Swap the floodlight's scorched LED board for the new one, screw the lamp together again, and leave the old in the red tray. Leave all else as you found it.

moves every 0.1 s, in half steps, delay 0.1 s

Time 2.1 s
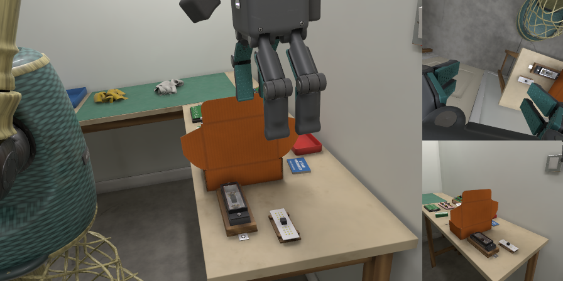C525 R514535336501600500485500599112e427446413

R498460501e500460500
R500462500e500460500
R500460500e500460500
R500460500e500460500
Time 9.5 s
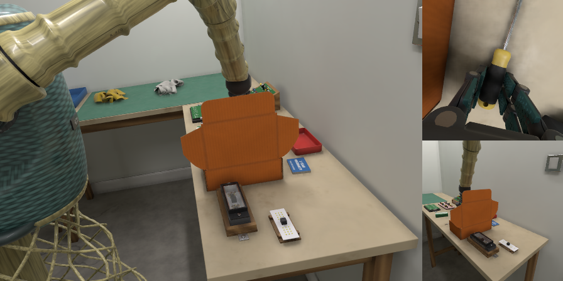C525 R514635518500600500488500599032e490492437

hold
R500486500500500500505
R500470500
R499442496
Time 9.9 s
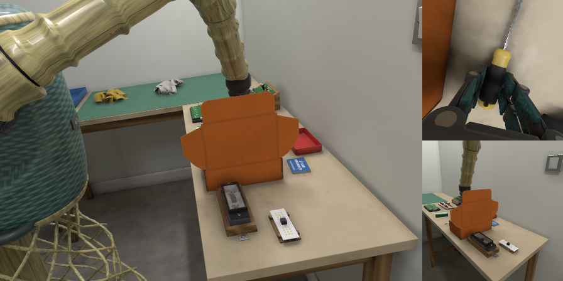C525 R515633518500600500488500599032e490491437

R497416490500498500500e491446463
R494394479500494500500e489432447
R491386469501492502500e484424438
R487382462500490503500e481424431
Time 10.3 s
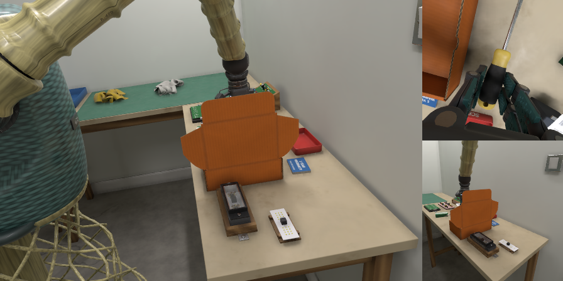C525 R514614515501600500485500599032e487479430

R488382459498488501500e480428426
R488382459498488501500e477432426
R488384459498488501500e474438426
R488384459498488501500e473442424
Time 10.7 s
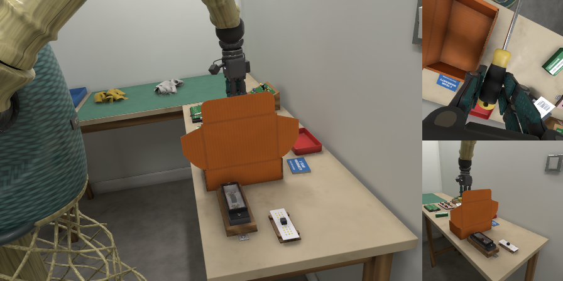C525 R511588506501600500476500597032e482462414

R487384454498486501500e472446420
R484390444500478500500e475452410
R478402433502466499500e476460399
R472418420500448497500e482474384
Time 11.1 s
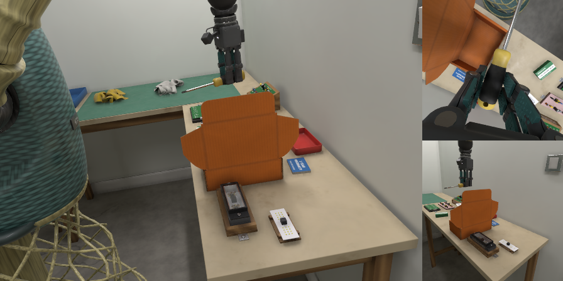C525 R508563495501600501462499593032e476449396

R468438408500434497500e491490369
R467464404502428496500e498508366
R465484405503424498500e504524367
R465494408503422498500e507538370
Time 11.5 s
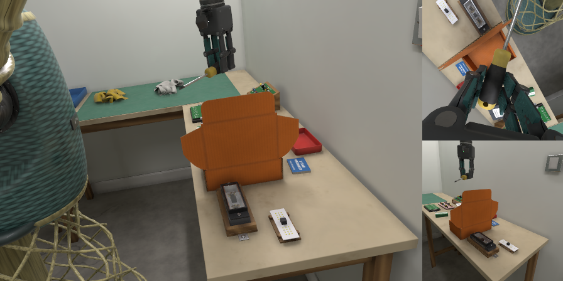C525 R501552475504600504422500563032e473446368

R465496410503424498500e505546368
R464498409504424499500e504556369
R464498409506424501500e498562372
R463504412506422501500e494570377
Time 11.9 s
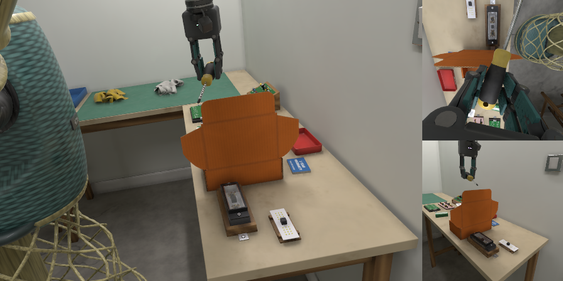C525 R493551455501599510400500509032e474456339

R460510414507422502500e492578384
R458520421508426504500e492582397
R454534429509428505500e495584410
R449550439509430508500e499586424
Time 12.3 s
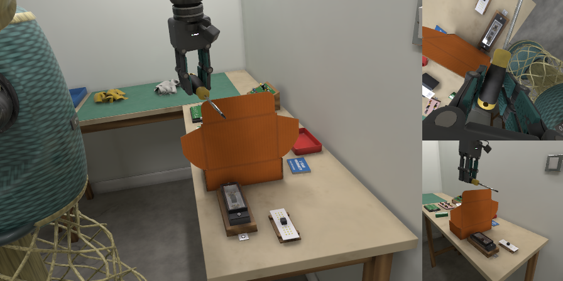C525 R483555435491598516415501447032e472477308

R446564448510434510500e501584440
R444576458510438513500e508582455
R440586463510438515500e516580469
R437590466508440517500e520574484
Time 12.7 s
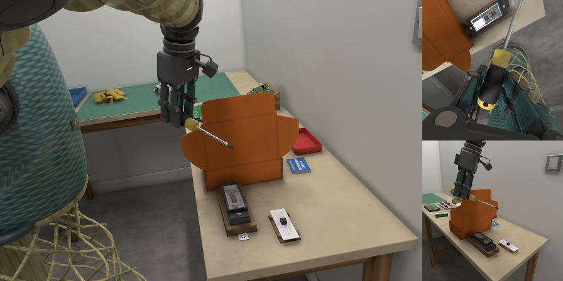C525 R470571424474595515451500413032e473495297

R437592468506442518500e525568493
R437590468505442519500e531564506
R442588469502442522500e539560520
R460586473500448528500e546564532
